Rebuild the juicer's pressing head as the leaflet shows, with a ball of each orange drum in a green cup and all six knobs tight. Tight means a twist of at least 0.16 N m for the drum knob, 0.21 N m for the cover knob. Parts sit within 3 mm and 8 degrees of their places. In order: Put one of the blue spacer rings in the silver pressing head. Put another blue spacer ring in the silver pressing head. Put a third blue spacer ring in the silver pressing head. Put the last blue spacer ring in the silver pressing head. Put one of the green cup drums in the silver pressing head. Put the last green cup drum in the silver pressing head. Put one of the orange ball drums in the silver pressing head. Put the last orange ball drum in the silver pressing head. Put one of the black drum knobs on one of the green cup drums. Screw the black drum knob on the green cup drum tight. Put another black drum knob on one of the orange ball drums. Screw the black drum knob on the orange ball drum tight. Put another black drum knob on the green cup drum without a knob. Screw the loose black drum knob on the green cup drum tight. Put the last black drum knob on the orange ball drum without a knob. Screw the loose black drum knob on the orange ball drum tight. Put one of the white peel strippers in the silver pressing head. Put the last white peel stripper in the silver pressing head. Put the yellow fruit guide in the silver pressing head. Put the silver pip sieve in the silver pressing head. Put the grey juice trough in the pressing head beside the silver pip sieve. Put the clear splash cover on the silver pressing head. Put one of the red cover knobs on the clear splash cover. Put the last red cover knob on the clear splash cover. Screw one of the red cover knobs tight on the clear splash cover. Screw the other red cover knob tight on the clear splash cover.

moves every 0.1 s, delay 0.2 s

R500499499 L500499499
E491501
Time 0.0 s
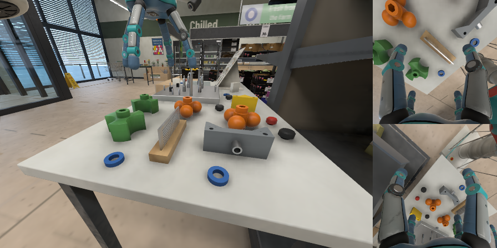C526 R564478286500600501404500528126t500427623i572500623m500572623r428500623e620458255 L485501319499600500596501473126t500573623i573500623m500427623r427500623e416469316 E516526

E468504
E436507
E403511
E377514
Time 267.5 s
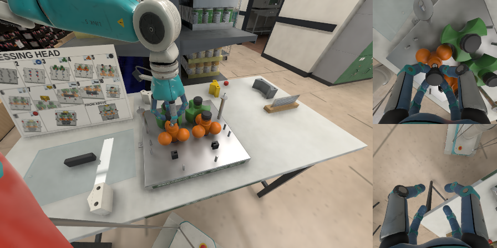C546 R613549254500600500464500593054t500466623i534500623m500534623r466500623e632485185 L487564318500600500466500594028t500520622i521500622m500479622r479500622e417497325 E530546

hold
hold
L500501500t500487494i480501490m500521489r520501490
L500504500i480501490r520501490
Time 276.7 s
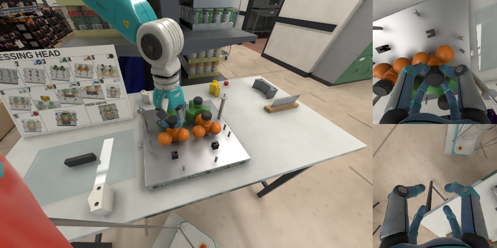C546 R613550254500600500464500593054t500466623i534500623m500534623r466500623e632485185 L487570318500600501421500438028t500521623i520500623m500479623r478500623e431473333 E530546

L501498498500502500500m501519491
Lm501519491
Lt500489495i486500493m501515493r513500494
L501498498500500500500t500496498i495500498m500505498r505500498
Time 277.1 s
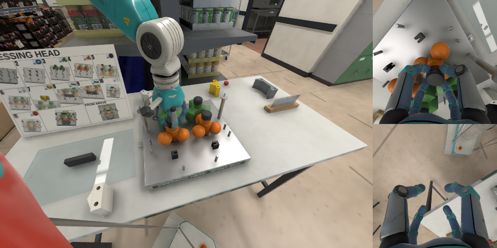C546 R613549254500600500464500593054t500466623i534500623m500534623r466500623e632484185 L487569318500600500406500465028t500521623i520500623m500479623r478500623e433470334 E530546

L501498498500497500500t500501500i501500500m500499500r499500500
L501498499500477500500t500502500i502500500m500498500r498500500
L501498499500456499500t500503500i503500500m500497500r497500500
L500498499500445499500t500504500i505500500m500496500r497500500
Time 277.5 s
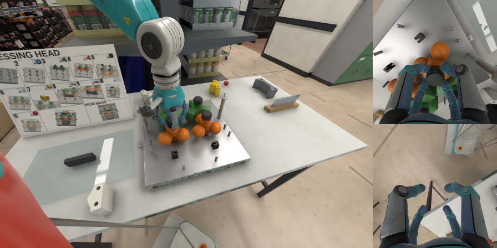C546 R613549254500600500464500593054t500466623i534500623m500534623r466500623e632484185 L487569318499600500407500464031t500522624i521500623m500478623r477500623e433470334 E530546

L499498499500443500500t500506499i506500500m500494500r494500499
L499498499499444500500t500504499i505500500r495500499
L499498500500444499500r498500500
L499499500500443500500
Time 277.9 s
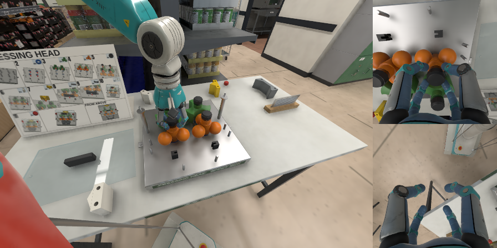C546 R613549254500600500464500593054t500466623i534500623m500534623r466500623e632484185 L487569318500600500454500411040t500527624i526500623m500474623r473500623e430474333 E530546

L499499500500443500500t500499500r501500500
L500498499500444500500r501500500e494509498
L500498499500444499500
L500498499500444499500
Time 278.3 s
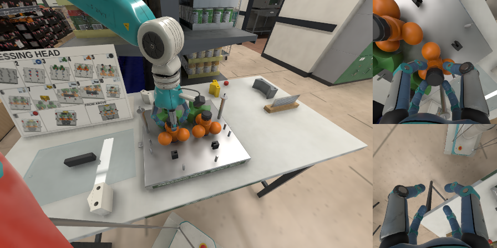C546 R613549254500600500464500593054t500466623i534500623m500534623r466500623e632484185 L487569318500600500535500406045t500529623i529500623m500471623r470500623e426480332 E530546

L499498500500444500500
L499498500500444500500
L499499499500443500500e495511496
L499499499500443500500
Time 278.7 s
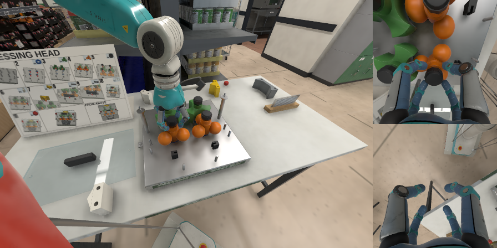C546 R613549254500600500464500593054t500466623i534500623m500534623r466500623e632484185 L487569318500600500593500463044t500528623i529500623m500471623r471500623e423484331 E530546

L500498500500444499500
L500498500500444499500
L499498499500444500500e496511496
L499499499500444500500
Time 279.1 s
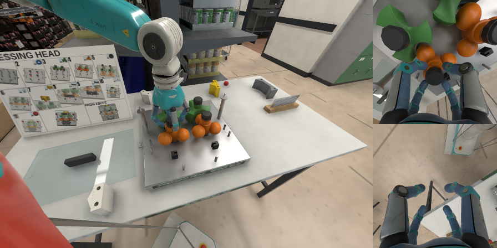C546 R613550254500600500464500593054t500466623i534500623m500534623r466500623e632485185 L487569318500600500590500544044t500528623i529500623m500471623r471500623e421490329 E530546

L500499499500443500500
L500498499499443500500
L499498500500448499500t500497500i496500500m500505500r504500500
L499499500500468500500t500489500i489500500m500511500r511500500
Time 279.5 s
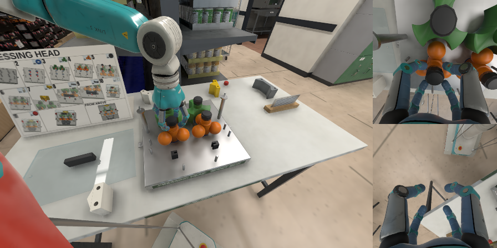C546 R613549254500600500464500593054t500466623i534500623m500534623r466500623e632484185 L487569318500600500528500596044t500528623i529500623m500471623r471500623e418495327 E530546

L500499499500492500500t500497499i494500498m500506498r506500498
L501498499500521500500t500499500i497500500m500503500r502500500
L500498499500544500500t500497499i495500498m500506498r505500498e504485507
L500498500501555500500t500490497i488500496m500512496r511500496
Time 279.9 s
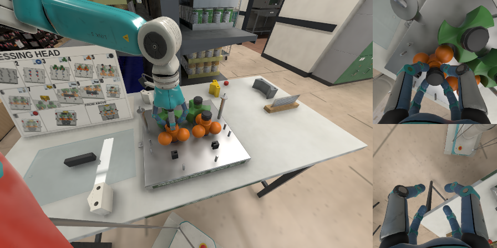C546 R613549254500600500464500593054t500466623i534500623m500534623r466500623e632484185 L487569318500600500481500598033t500523623i523500623m500477624r477500623e417499325 E530546

L500498500501556500500t500487495i483500493m500517492r517500493
L500498499500556500500t500490496i486500494m500515493r514500494
L500498499500557500500t500492497i488500495m500513495r511500496
L500498499500557500500
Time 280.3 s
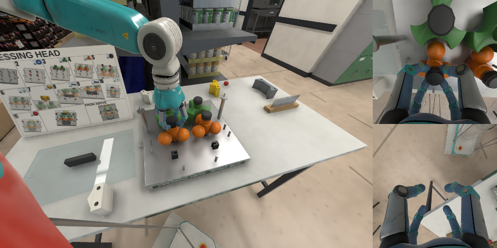C546 R613550254500600500464500593054t500466623i534500623m500534623r466500623e632484185 L487569318500600501550500586029t500521623i522500623m500479623r479500622e419493328 E530546

L500498499500557500500i487500495e507484506
L501498499500556500500m500514494r512500495
L501498499501556500500t500491496i486500494
L501498499501556500500i485500494m500516493r513500494
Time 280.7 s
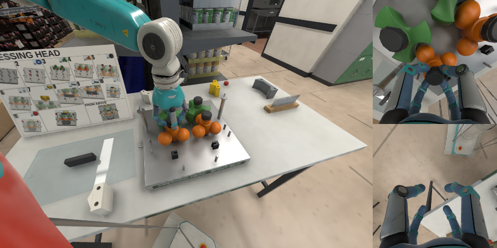C546 R613549254500600500464500593054t500466623i534500623m500534623r466500623e632484185 L487569318500600500598500521029t500521623i522500623m500479623r479500622e422487330 E530546

L501498499500556500500t500490495i484500492m500518491r515500493
L501498499500557500500t500489495i483500492r516500492
L501498499500557500500
L501498499500556500500m500518491e510488503
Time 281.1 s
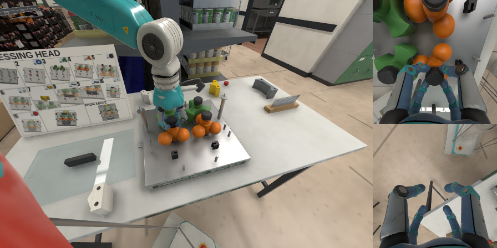C546 R613550254500600500464500593054t500466623i534500623m500534623r466500623e632484185 L487570318500600500582501442028t500521622i521500623m500479623r480500622e424483331 E530546

L501498498500556500500
L502498498500557500500
L502498498500557500500
L501498498500556500500e510489502
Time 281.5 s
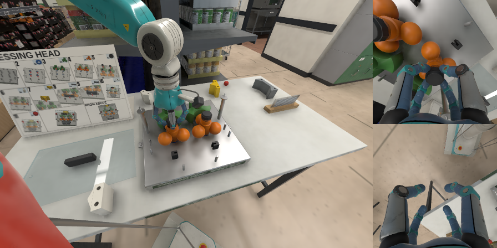C546 R613550254500600500464500593054t500466623i534500623m500534623r466500623e632484185 L487570318500600500513500401028t500521622i521500623m500479623r480500622e427478333 E530546

L501498498500556500500
L501498498500557500500
L501498498500553500500
L501498498500534500500
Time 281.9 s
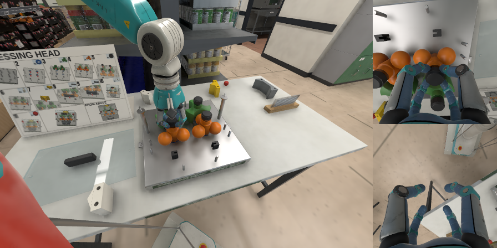C546 R613550254500600500464500593054t500466623i534500623m500534623r466500623e632484185 L487570318499600500436500424028t500521622i521500622m500479623r479500622e431473333 E530546

hold
hold
hold
L501498498500500499500t500494498i491500497m500509496r509500497
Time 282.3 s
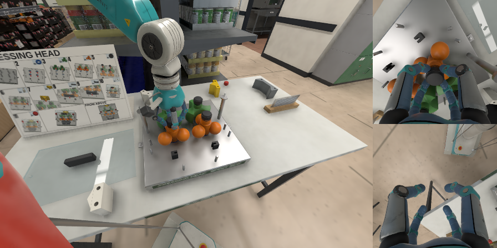C546 R613549254500600500464500593054t500466623i534500623m500534623r466500623e632484185 L487570319499600500406499465028t500521622i521500622m500480623r479500622e433471334 E530546

L501498498500497499500t500501500i499500500m500501500r501500500
L501498498500478500500t500501500i501500500m500499500r499500500e500501500
L501498498500456500500t500502500i503500500m500497500r498500500
L501498498500445500500t500503500i504500500m500496500r497500500
L500499498500443499500t500504500i505500500m500494500r496500500
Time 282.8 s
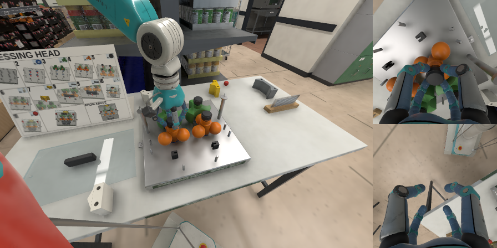C546 R613549254500600500464500593054t500466623i534500623m500534623r466500623e632484185 L487569318500600500411500454031t500523623i522500623m500478623r478500623e432471334 E530546

L499499499500443499500t500504500i504500500r496500500
L499498499500443500500i503500500r497500499
L499498500500444500500t500501500m500498500r498500500
L499498500500444500500
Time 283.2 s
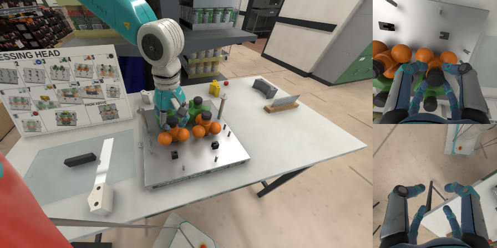C546 R613550254500600500464500593054t500466623i534500623m500534623r466500623e632484185 L487570318500600500473500404041t500527623i527500623m500473623r473500623e429476333 E530546

L499498500500443499500i501500500e493508498
L499499500500443499500
L500499499499444500500
L500498499500444500500
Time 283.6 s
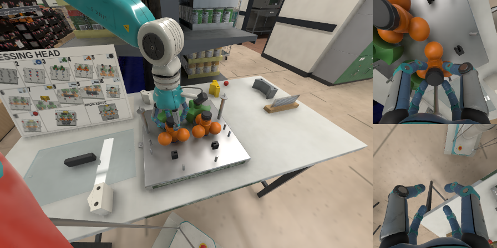C546 R613550254500600500464500593054t500466623i534500623m500534623r466500623e632484185 L487569318500600501553501415044t500529623i528500623m500472623r471500623e426480332 E530546

L499498499500444500500
L499498499500443499500
L499498500500443499500
L500499500500444500500e495511496
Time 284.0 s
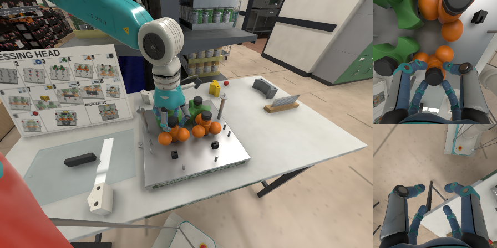C546 R613549254500600500464500593054t500466623i534500623m500534623r466500623e632484185 L487569318500600500598500482044t500529623i529500623m500471623r471500623e423485330 E530546

L500499500500444500500
L500498499500443500500
L499498499500443500500
L499498499500444500500
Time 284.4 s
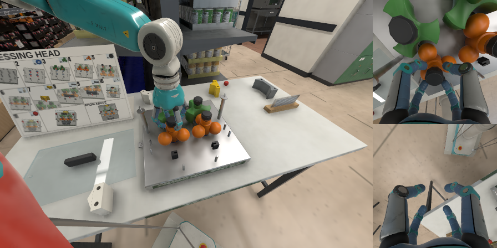C546 R613549254500600500464500593054t500466623i534500623m500534623r466500623e632484185 L487570318500600500579500561044t500529623i529500623m500471623r471500623e420491328 E530546

L500499499500444500500e496511495
L500499500500447499500t500496500i496500500m500504500r504500500
L500498500500467500500t500489500i489500500m500511500r511500500
L499498499500492500500t500496499i494500499m500505499r505500499
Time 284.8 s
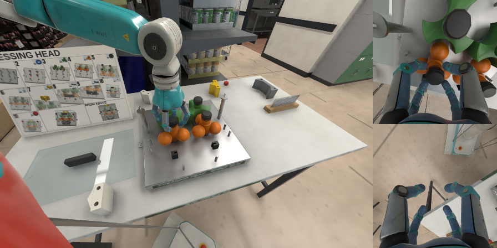C546 R613549254500600500464500593054t500466623i534500623m500534623r466500623e632484185 L487570318500600500508500600044t500529623i529500623m500471623r471500623e418496326 E530546

L500498499500522500500t500499500i498500500m500502500r502500500
L500498499500544500500t500496499i496500499m500504499r504500499
L500498500500554500500t500490497i489500496m500511496r511500496
L500498499501556500500t500487495i482500493m500517493r517500493
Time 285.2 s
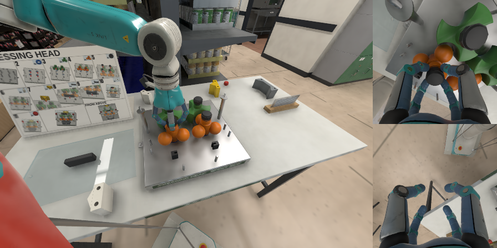C546 R613550254500600500464500593054t500466623i534500623m500534623r466500623e632484185 L487570318500600500492500600034t500524623i524500623m500477623r476500623e418497325 E530546

L500498499501556500500i484500493r515500494e506484507
L500498499500556500500r514500494
L500498499500556500500
L500498499500557500500
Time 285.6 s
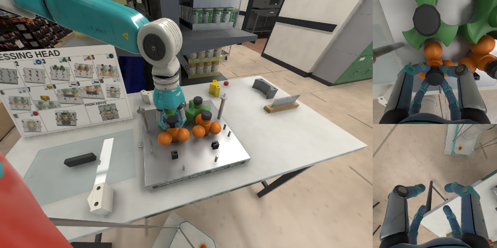C546 R613550254500600500464500593054t500466623i534500623m500534623r466500623e632484185 L487570318500600501567500574028t500521623i521500623m500479622r480500622e420492328 E530546

L501498499500557500500t500488495i483500492m500516493r515500493
L501498499500556500500t500488494m500517492r516500492
L501498499501556500500e508485505
L501498499501556500500
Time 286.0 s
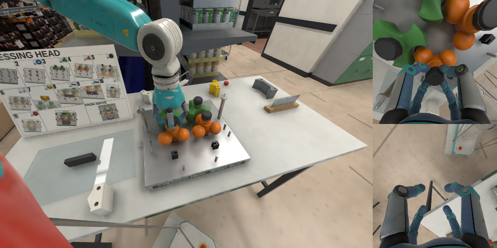C546 R613549254500600500464500593054t500466623i534500623m500534623r466500623e632484185 L487570318500600500600500501028t500521623i521500623m500479623r480500622e422487330 E530546

L501498499500556500500
L501498499500556500500
L501498499500557500500
L501498499500557500500
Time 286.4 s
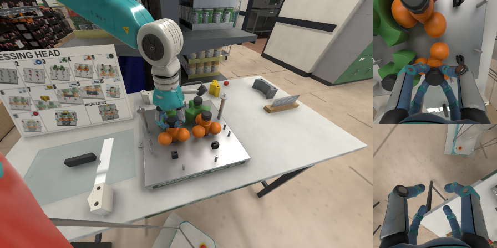C546 R613550254500600500464500593054t500466623i534500623m500534623r466500623e632484185 L487570318500600500569500427028t500520623i521500623m500479623r480500622e425481332 E530546

L501498498500556500500e508487503
L501498498501556500500
L502498498500556500500
L502498498500556500500
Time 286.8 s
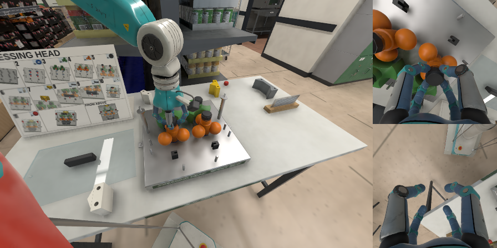C546 R613549254500600500464500593054t500466623i534500623m500534623r466500623e632484185 L487570318500600500493500400028t500521623i521500623m500479623r479500622e428477333 E530546

L501498498500556500500
L501498498500553500500e510490501
L501498498500534500500
hold
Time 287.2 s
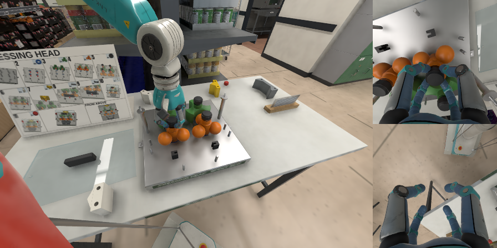C546 R613549254500600500464500593054t500466623i534500623m500534623r466500623e632484185 L487570318500600500422500437028t500521623i521500623m500479623r479500622e431472333 E530546

hold
L501498498500500500500
Lt500491496i487499494m500513494r512499494
Lt500497499i496500499m500505499r504500499
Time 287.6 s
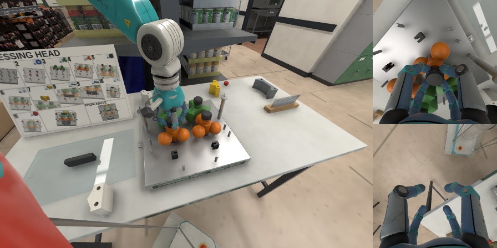C546 R613550254500600500464500593054t500466623i534500623m500534623r466500623e632484185 L487570318500600500407500464028t500521623i521500623m500479622r479500622e433470334 E530546

L501498498500497499500t500501500i501500500m500499500r499500500
L501498498500478499500t500502500i502500500m500498500r498500500
L501499498500456500500t500503500i503500500m500497500r497500500
L500499499500445500500t500503500i504500500m500496500r497500500
L499498499500443500500t500504500i505500500m500495500r496500500
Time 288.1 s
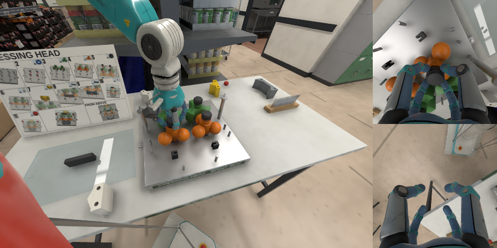C546 R613550254500600500464500593054t500466623i534500623m500534623r466500623e632484185 L487570318500600500412500452032t500523623i522500623m500478623r477500623e432471334 E530546

L499498499499444499500i504500500r496500500e492510498
L499498500500444499500i503500500m500497500r498500500
L500498500500443500500
L499499499500443500500
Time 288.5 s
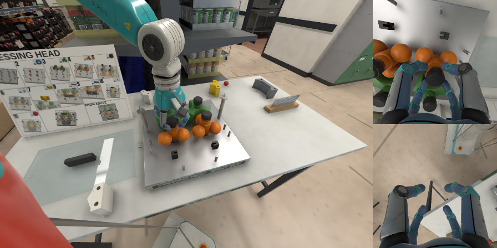C546 R613550254500600500464500593054t500466623i534500623m500534623r466500623e632484185 L487570318500600500474500403041t500528623i527500623m500474623r472500623e429476333 E530546

L499499500500444500500m500499500
L499498500500444499500e494508498
L500498499500443499500
L500498499500444500500
